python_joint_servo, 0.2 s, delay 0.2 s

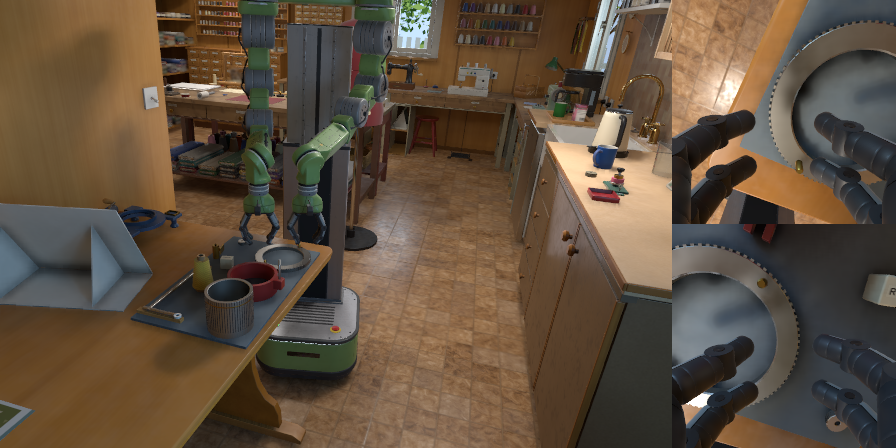R joints -11 4 28 57 34 -108 125, 511 -112 83, 0 0 -100, 19 -98 0, 40, tips 18 -28 147, 18 28 147, -18 28 147, -18 -28 147. L joints -23 -5 61 22 28 -93 152, 483 30 82, 0 0 -100, 20 -98 0, 40, tips 18 28 147, 18 -28 147, -18 -28 147, -18 28 147. Torso joints 841. Base. Camera 1789 179 706, -92 -4 -40, -6 100 5
right.servo_j([-0.198, 0.070, 0.490, 0.996, 0.600, -1.883, 2.177])
right.gripper.move(0.040)
right.move_thumb(0.018, -0.028, 0.147)
right.move_index(0.018, 0.028, 0.147)
right.move_middle(-0.018, 0.028, 0.147)
right.move_ring(-0.018, -0.028, 0.147)
left.servo_j([-0.396, -0.096, 1.063, 0.393, 0.481, -1.619, 2.647])
left.gripper.move(0.040)
left.move_thumb(0.018, 0.028, 0.147)
left.move_index(0.018, -0.028, 0.147)
left.move_middle(-0.018, -0.028, 0.147)
left.move_ring(-0.018, 0.028, 0.147)
torso.move(0.841)
base.move(0.000, 0.000, 0.000)

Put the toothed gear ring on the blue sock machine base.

right.servo_j([-0.199, 0.110, 0.436, 0.952, 0.562, -1.803, 2.139])
left.servo_j([-0.395, -0.047, 0.985, 0.374, 0.456, -1.558, 2.622])
